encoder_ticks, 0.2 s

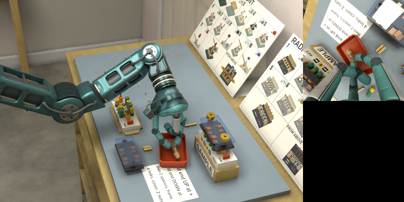R joints 23 49 70 -62 -101 -118, 517 -343 896, -12 -32 -94, 30 89 -34, 22, tips 0 29 105, 12 7 153, -12 7 153. Torso joints 555. Base. Camera -174 -954 1737, 56 57 -61, 72 -69 2
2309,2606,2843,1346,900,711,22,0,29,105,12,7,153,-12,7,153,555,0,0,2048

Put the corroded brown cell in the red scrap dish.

2309,2605,2843,1346,900,711,31,0,29,106,19,11,153,-19,11,153,555,0,0,2048
